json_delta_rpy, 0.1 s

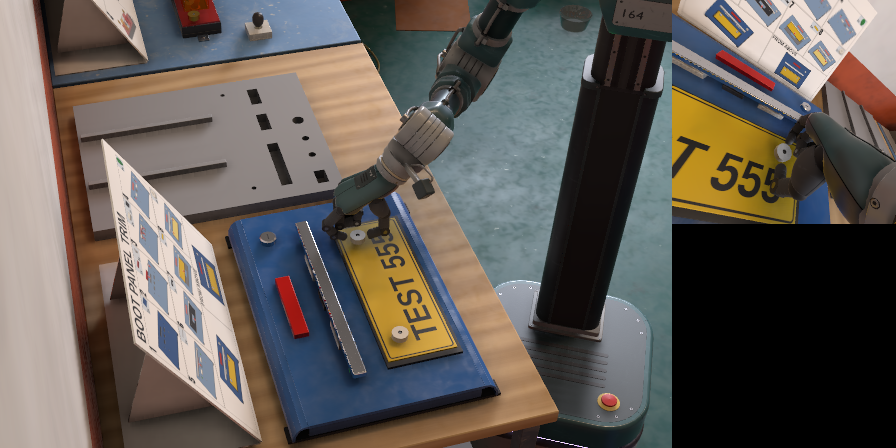R 375 -395 45, 4 1 -100, 38 -92 1, 19, tips 16 23 106, 17 70 107, 7 44 68, -10 41 60, -22 39 54. Base. Camera 1623 -111 1271, -71 -18 -68, -26 97 1

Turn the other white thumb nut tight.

{"arm": {"position": {"x": 0.1, "y": 0.0, "z": 0.4}, "rotation": {"roll": 0.1, "pitch": -0.3, "yaw": 11.2}, "middle": {"middle_x": -0.5, "middle_y": -0.1, "middle_z": 1.2}, "ring": {"ring_x": 0.0, "ring_y": -0.2, "ring_z": 1.0}}}
